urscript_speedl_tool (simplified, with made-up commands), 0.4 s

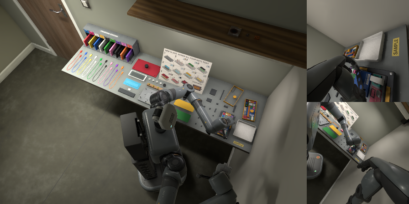R 236 1124 159, 1 97 -24, 50 21 84, 96, tips 17 -13 122, 29 106 123, 6 107 125, -18 107 121. L 413 1460 572, -6 98 21, -92 3 -39, 39, tips 16 -9 116, 27 -83 117, 6 -45 64, -14 -43 56. Base. Camera 2304, -7 88 47, 100 8 0

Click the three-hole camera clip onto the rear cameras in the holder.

right: speedl(in_tool([0.000, 0.000, 0.000, 0.00, 0.00, 0.00]), a=5)
right: rq_move(0)
right: set_thumb([0.000, 0.000, 0.000])
right: set_index([0.000, 0.000, 0.000])
right: set_middle([0.000, 0.000, 0.000])
right: set_ring([0.000, 0.000, 0.000])
left: speedl(in_tool([0.006, 0.003, 0.012, 0.01, -0.02, 0.04]), a=5)
left: rq_move(193)
left: set_thumb([0.000, 0.000, 0.000])
left: set_index([0.000, 0.000, 0.000])
left: set_middle([0.000, 0.000, 0.000])
left: set_ring([0.000, 0.000, 0.000])
set_base([0.000, 0.000, 0.000])
